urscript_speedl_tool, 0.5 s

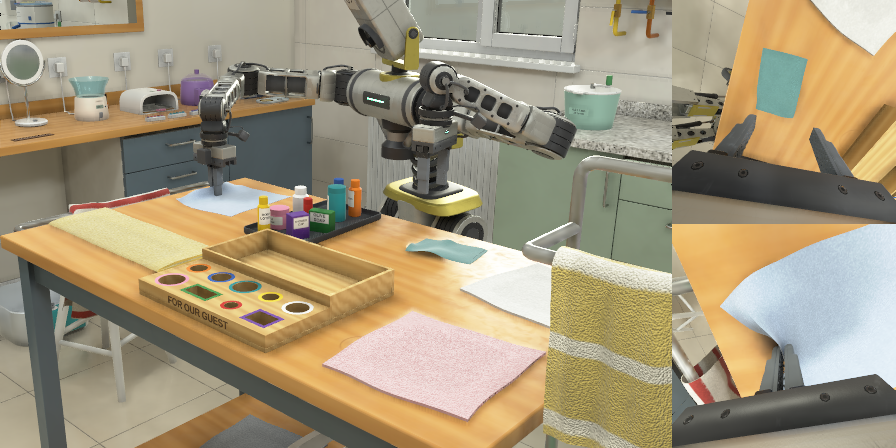R -301 540 1937, 0 100 0, 76 0 -65, 4. L 198 407 1531, -1 100 0, -53 0 -84, 75. Base. Camera 553, 0 31 95, 100 -1 0

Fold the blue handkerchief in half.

speedl(in_tool([-0.001, 0.002, -0.030, 0.06, -0.01, 0.00]), a=5) # right
rq_move(243) # right
speedl(in_tool([0.000, 0.000, 0.000, 0.00, 0.00, 0.00]), a=5) # left
rq_move(81) # left
set_base([0.000, 0.000, 0.000])
